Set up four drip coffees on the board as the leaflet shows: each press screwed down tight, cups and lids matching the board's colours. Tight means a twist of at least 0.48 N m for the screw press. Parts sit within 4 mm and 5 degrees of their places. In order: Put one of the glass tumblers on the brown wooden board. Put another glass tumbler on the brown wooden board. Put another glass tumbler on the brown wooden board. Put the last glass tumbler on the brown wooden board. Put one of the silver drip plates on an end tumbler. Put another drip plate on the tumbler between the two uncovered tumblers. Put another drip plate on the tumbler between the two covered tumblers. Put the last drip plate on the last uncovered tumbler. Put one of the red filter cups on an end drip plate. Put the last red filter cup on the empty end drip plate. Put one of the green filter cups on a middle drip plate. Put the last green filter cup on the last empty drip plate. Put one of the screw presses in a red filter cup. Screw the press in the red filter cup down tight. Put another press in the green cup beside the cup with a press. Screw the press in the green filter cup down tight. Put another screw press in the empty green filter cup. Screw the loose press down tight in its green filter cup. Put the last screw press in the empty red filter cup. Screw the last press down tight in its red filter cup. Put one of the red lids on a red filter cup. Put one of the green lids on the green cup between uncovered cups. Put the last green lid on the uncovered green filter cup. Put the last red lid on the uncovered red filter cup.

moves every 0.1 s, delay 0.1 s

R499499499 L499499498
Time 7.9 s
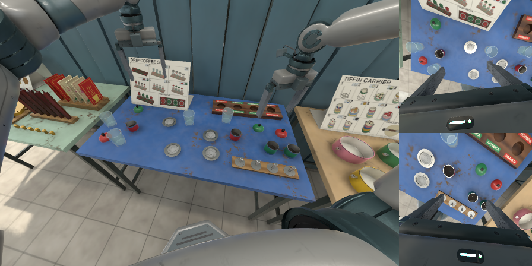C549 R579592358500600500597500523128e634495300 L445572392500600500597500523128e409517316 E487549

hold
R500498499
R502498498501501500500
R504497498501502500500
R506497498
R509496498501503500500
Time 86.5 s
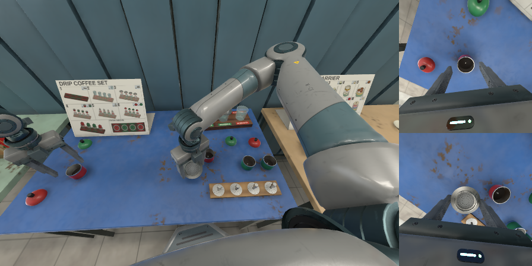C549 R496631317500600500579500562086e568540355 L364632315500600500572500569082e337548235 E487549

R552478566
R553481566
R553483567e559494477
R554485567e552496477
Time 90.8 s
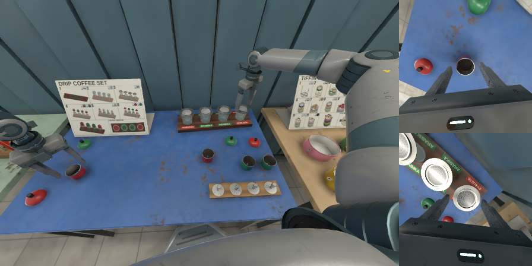C549 R564621405500600500579500562097e616541339 L363637314500600500572500569082e337550236 E487549

R458489443500500500485 L501516499
R453497435 L501508499
R450503433 L501503499500500500468
R449508432e487497508
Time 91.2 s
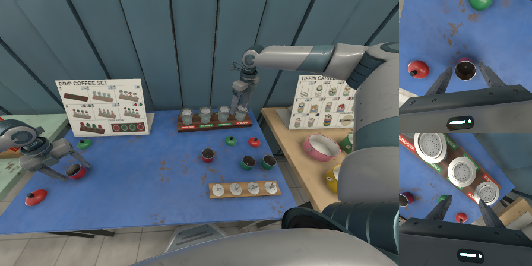C549 R549616387501600501579499562082e618536337 L363644315500600500572500569082e337552237 E487549

R449511432e480497512 L500496499
R449513432 L500490499
R449515432 L505480503
R450518432 L515468509500500500493
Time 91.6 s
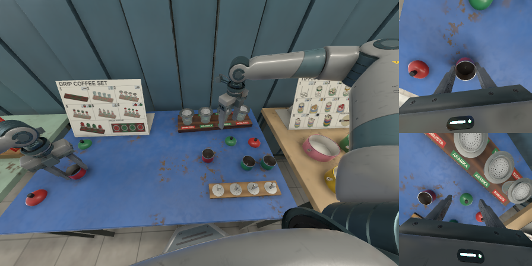C549 R535620367501600501579499562082e614535340 L363643314500600500572500569057e337552237 E487549

R452520435 L530460519
R456523440e455509522 L546458530e511482543
R465522452 L558462538
R476520466 L565466544
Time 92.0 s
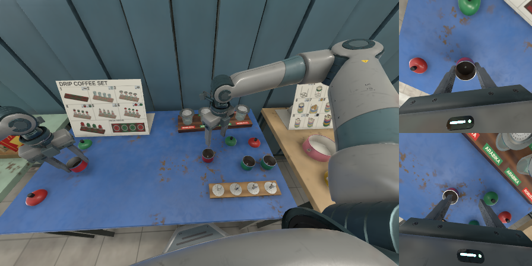C549 R517627344501600501579499562082e597538348 L373631322500600500572500569057e340546248 E487549

R487514480 L569471545
L571475546e531484569
L571478546501500500500e538484571
L571480547e542484568
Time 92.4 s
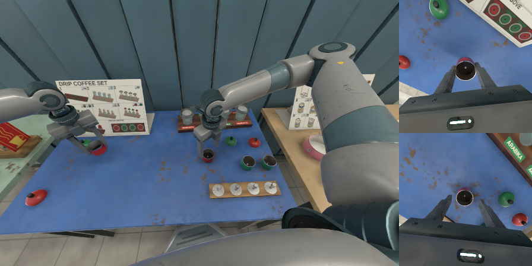C549 R512632337501600500579499562082e592540350 L392622335500600499572501569057e346542265 E487549

L571482547
L571484547
L572485547
L572486547e559495558
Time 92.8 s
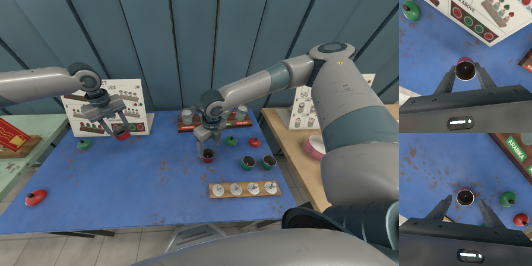C549 R512631337500600500579500562082e592540350 L416616351500600499572501569057e361537287 E487549

L572488547e564494555
L571488547e568495551
L571490547e571500547
L571490547e575503543
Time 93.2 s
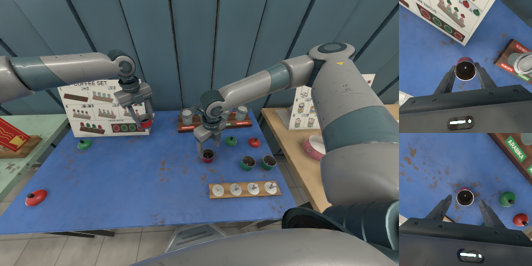C549 R512632337500600500579500562082e592540349 L442612369500600499572501569057e387535310 E487549

L571492547e580504539
L571494548e586507535
L567496544e586508529
L558498539e579512521
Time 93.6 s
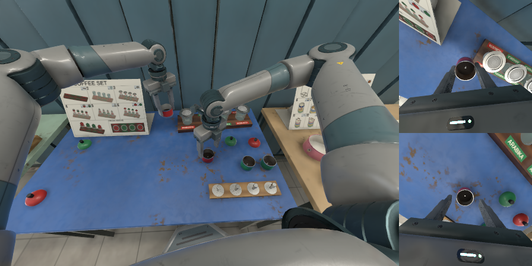C549 R512632337500600500579500562082e592540349 L463610383500600499572501569057e407536320 E487549

L545500530e566511514
L531502522e552509509
L518503514e535509505
L509504508e521507502
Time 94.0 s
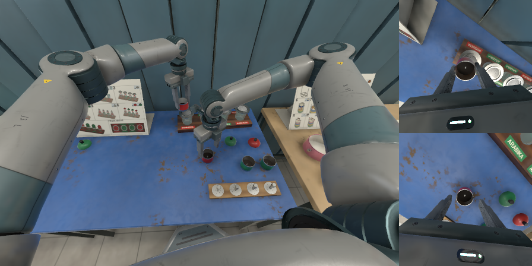C549 R512632336500600500579500562082e592540349 L480610395500600499572501569057e430539326 E487549

L504503503
hold
hold
hold
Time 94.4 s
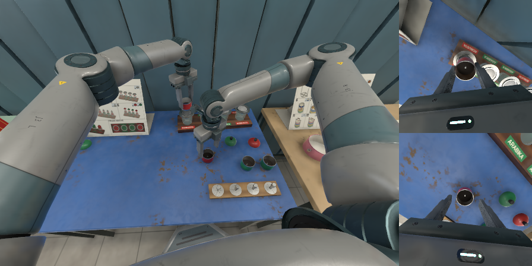C549 R512632337500600500579500562082e592540349 L483612397500600500572500569057e435540326 E487549

hold
hold
R498499498 L498499498
L497499497
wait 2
R499499499
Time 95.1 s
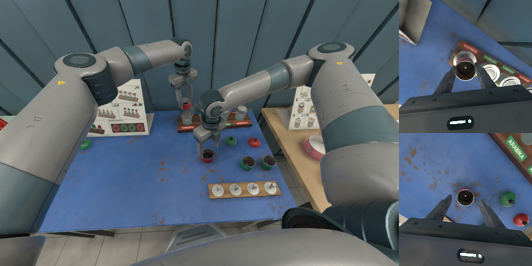C549 R511632336500600500579500562082e591540349 L482612397500600500572500569057e434540326 E487549

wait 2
L499501497
L499505497
L499510497
L499514497
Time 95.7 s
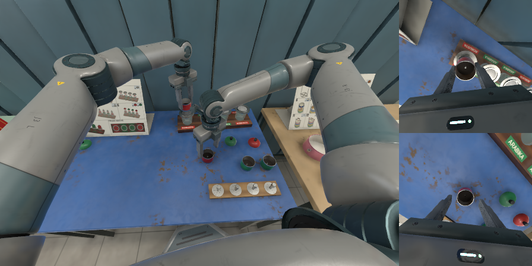C549 R511632336500600500579500562082e591540349 L482613397500600500572500569057e434540326 E487549

L499516498
L499516498
L499513498
L500509498
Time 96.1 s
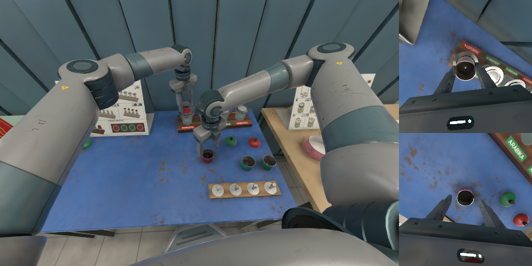C549 R511632336500600500579500562082e591540349 L482618396500600500572500569057e433543327 E487549

L499505498
hold
hold
hold
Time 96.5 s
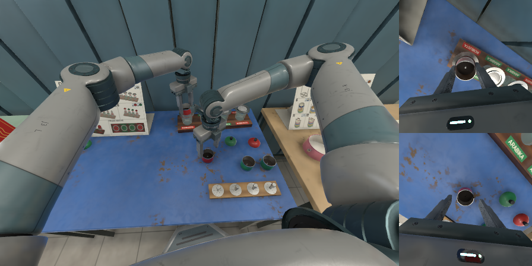C549 R511632336500600500579500562082e591540349 L482620396500600500572500569057e433545327 E487549

hold
hold
L500499499500500500515
hold
hold
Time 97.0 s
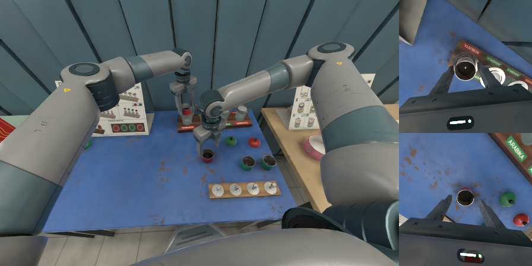C549 R511632336500600500579500562082e591540349 L482620397500600500572500569072e433545327 E487549

hold
R499500499 L499498498
R499507499 L499493498
R499515499 L499485498
R499524499 L499470499
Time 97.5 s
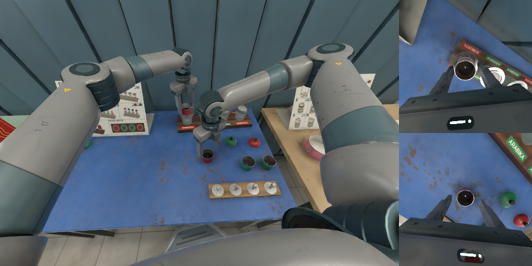C549 R511633336500600500579500562082e591541350 L482620396500600500572500569072e433545327 E487549

R499528499 L499456499
R499526498 L499446499e508471497
R499520498 L499446498
R499512499 L500455497
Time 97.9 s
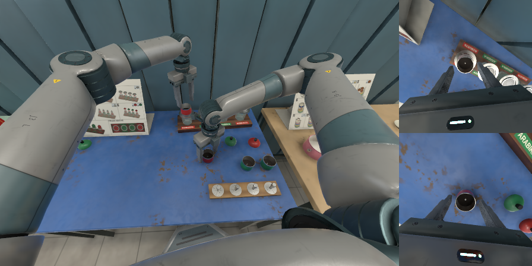C549 R511642336500600500579500562082e590547350 L482606397500600500572500569072e433539326 E487549

R500505499500500500468 L499468497
L499482498
hold
hold
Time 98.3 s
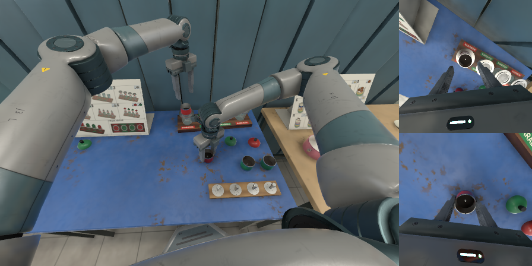C549 R511644337500600500579500562057e590549351 L482595397500600500572500569072e435531325 E487549

hold
R499494499500500500492
R500486500
R506473508e509479496
R515462519e520472491
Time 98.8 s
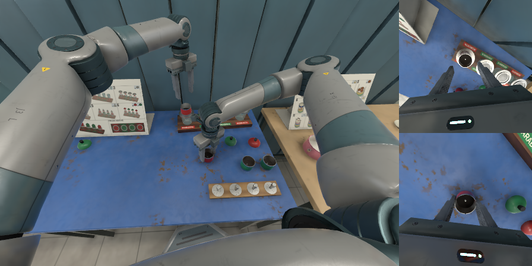C549 R511642337500600500579500562057e591547350 L482595396500600500572500569072e435531325 E487549

R527455536
R537455548
R544458557
R547462561
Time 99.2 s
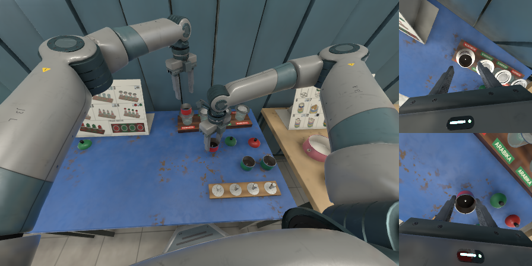C549 R520628349500600499579501562057e604538344 L482596397500600500572500569072e435531325 E487549

R549466563
R549469565e527491483
R550472565e519493487
R551474566e511495492
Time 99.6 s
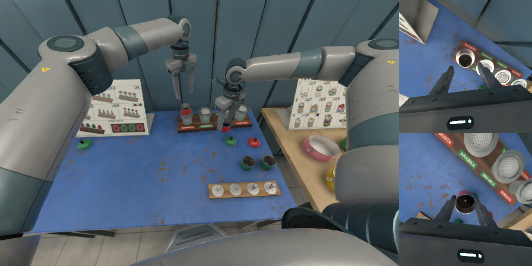C549 R534618368499600499579501562057e613535339 L482596396500600500572500569072e435531325 E487549

R551478566e506499496
R551481566
R546487560
R539493551
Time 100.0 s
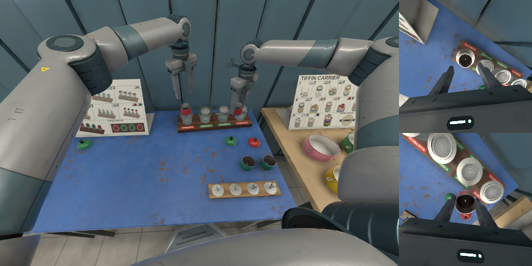C549 R553610393499600498579502562057e617534337 L482595396500600500572500569072e434531325 E487549

R529500537
R519505525
R510506514
R504506506e494502504
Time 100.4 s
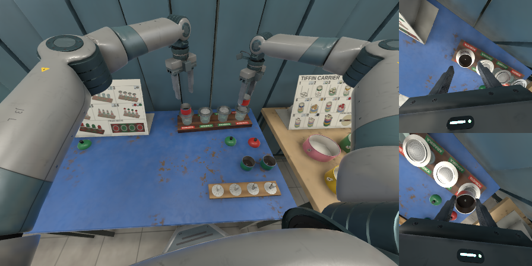C549 R563610405499600499579501562057e615536338 L482595396500600500572500569072e434531325 E487549

hold
hold
hold
hold
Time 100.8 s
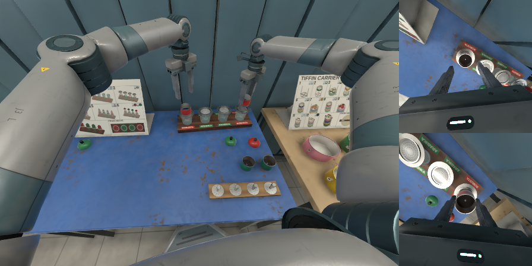C549 R564612407500600500579500562057e615536338 L482595396500600500572500569072e434531325 E487549

hold
R499506499
R500513498
R500519498
R500519498
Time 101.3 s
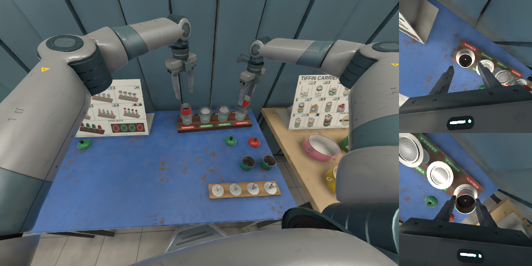C549 R564615407500600500579500562057e615538338 L482595396500600500572500569072e434531325 E487549

R499516498
R499511498
hold
hold
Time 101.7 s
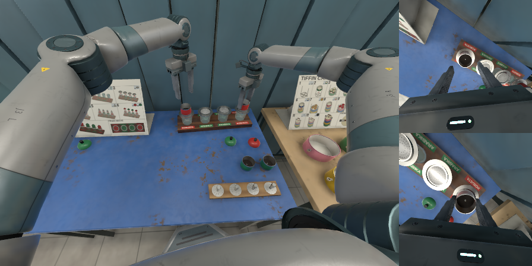C549 R564620406500600500579500562057e615540339 L482595396500600500572500569072e434531325 E487549

hold
R499499499500500500514
hold
hold
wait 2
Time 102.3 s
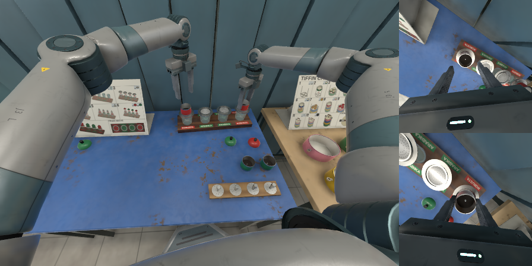C549 R564620407500600500579500562071e615540339 L482595396500600500572500569072e434531325 E487549

hold
R500496499
R500485499
R498470498
R492453492501499500500e498479498
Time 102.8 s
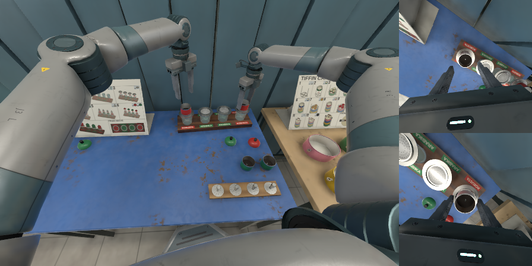C549 R564618407500600500579500562071e615540339 L482595396500600500572500569072e434531325 E487549

R484441485500498500500e496472497
R475434477500496500500e494468497
R467434471500495500500e491468498
R461436466500494499500
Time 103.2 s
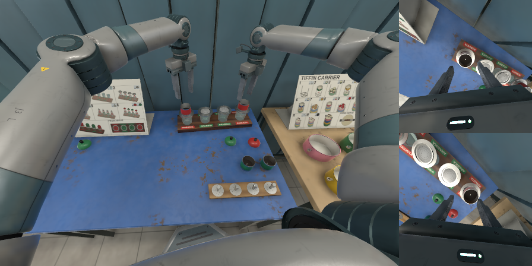C549 R559599402500600500577500564071e615531337 L482595396500600500572500569072e434531325 E487549

R459439464500494499500
R460445465499495500500
R463452467499495500500
R471465474499496500500
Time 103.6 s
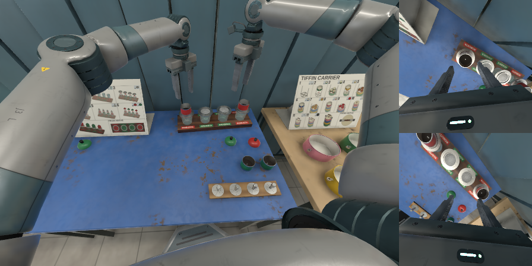C549 R546580391500600501573499569071e612521336 L482595396500600500572500569072e435531325 E487549

R479477481
R488489489
R494495494e495495501
hold
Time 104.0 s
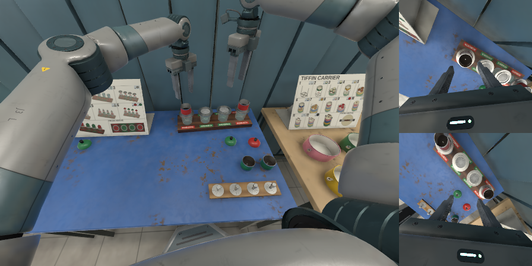C549 R539573385500600500571500571071e608516336 L482595396500600500572500569072e435531325 E487549

hold
hold
hold
B500500497
B500500488
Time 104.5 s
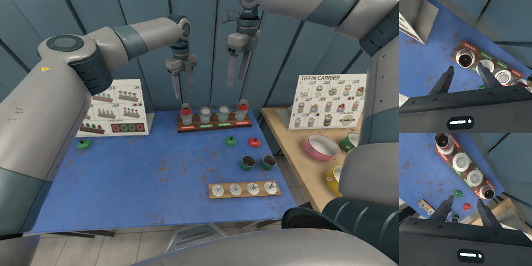C549 R539573385500600500571500571071e608515336 L482595396500600500572500569072e435531325 E487549

B500500476
B500500463
B500500451
B500500441
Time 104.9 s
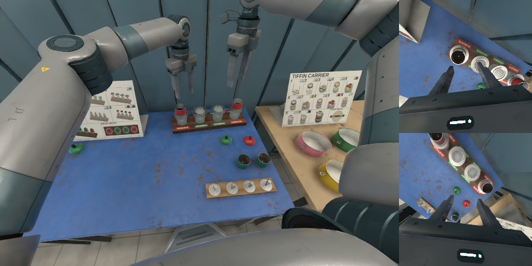C549 R539573385500600500571500571071e611515334 L482595396500600500572500569072e437531326 E487549

B500500433
R499498498 B500500426
B500501420
B500501418
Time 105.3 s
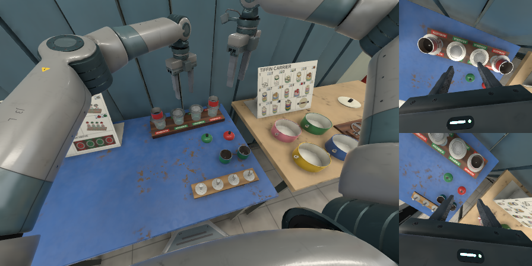C549 R539573385500600500571500571071e608515336 L482595396500600500572500569072e435531325 E487549

B500500418
B500500421
B499500426
B499500432
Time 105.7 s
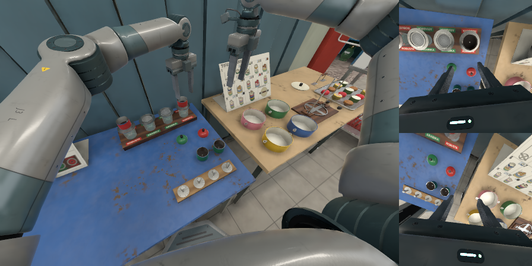C549 R539572385500600500571500571071e608515336 L482595396500600500572500569072e435531325 E487549

B500500441
B500501451
B500500463
B500500475
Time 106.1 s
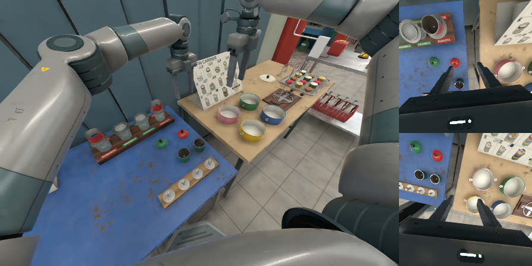C549 R539572385500600500571500571071e608515336 L482595396500600500572500569072e434531325 E487549

B500500488
hold
hold
E501500
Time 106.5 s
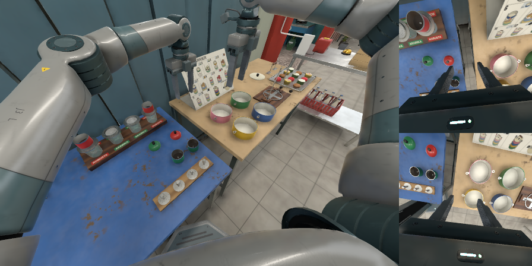C549 R539573385500600500571500571071e608515336 L482595396500600500572500569072e434531325 E487549

E514500
E541500
E576500
E608500
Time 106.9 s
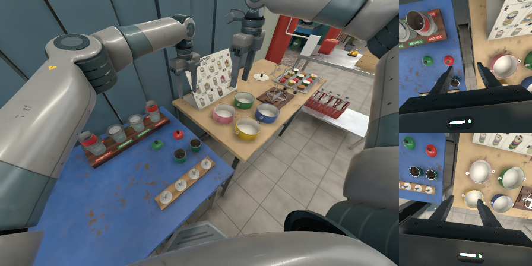C549 R552573381500600500576500565071e616515327 L496595398500600500578500563072e443531330 E492549

E632500
E642500
E639500
E620500
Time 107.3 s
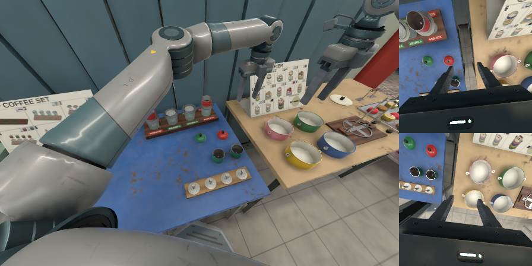C549 R621573336500600500598500517071e649515256 L581595378500600500599500515072e501531347 E522549

E589500
E553500
hold
hold
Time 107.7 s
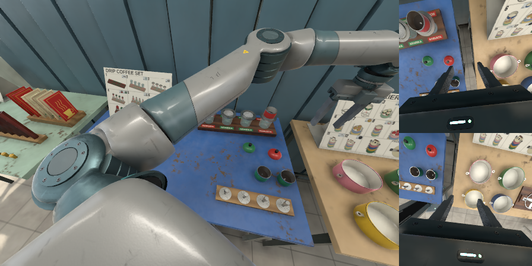C549 R650573288500600500598500482071e649515203 L627595341500600500598500480072e541531340 E542549

hold
hold
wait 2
L492502497500500500510
L485507494
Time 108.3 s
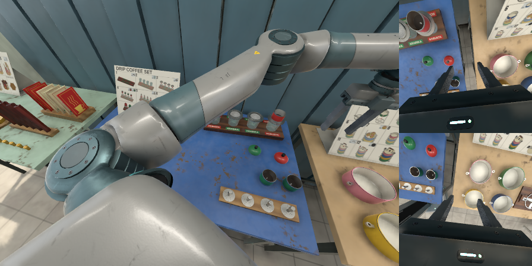C549 R652573283500600500598500479071e648515198 L631595337500600500597500477072e545531338 E544549

L471516487
L458523481
L445531475e464506540
L438536471
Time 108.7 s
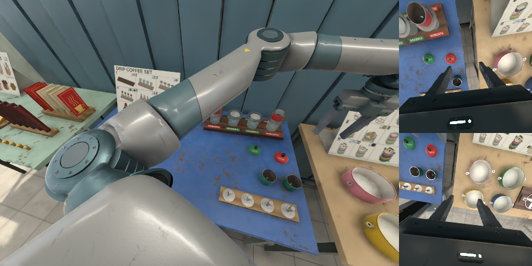C549 R652573283500600500598500479071e648515198 L622601333500600501597500476082e535532350 E544549

L434539469
L433540468
L432541468
L433541469e474517522
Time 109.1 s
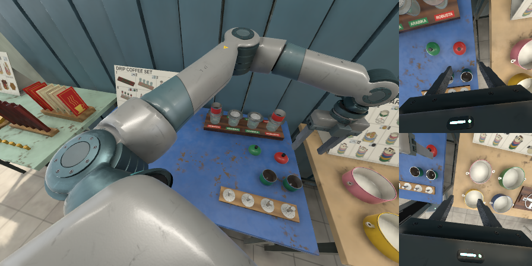C549 R652572283500600500598500479071e648515198 L604612324501600501597500477082e526534358 E544549

L438539471e479516517
L444536474
L458529480
L471521487
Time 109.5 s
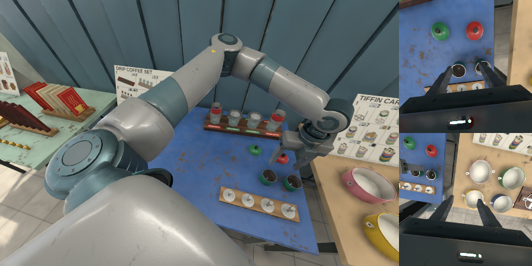C549 R652573283500600500598500479071e648515198 L583626314501600501597500476082e518539365 E544549

L485511493
hold
L497501499
hold
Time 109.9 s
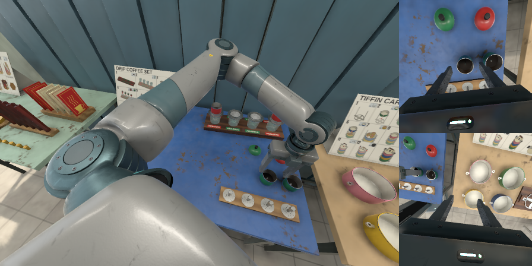C549 R652573283500600500598500479071e648515198 L576631311500600500597500477082e516543367 E544549

hold
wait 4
L499507498
L498516497
L498525497
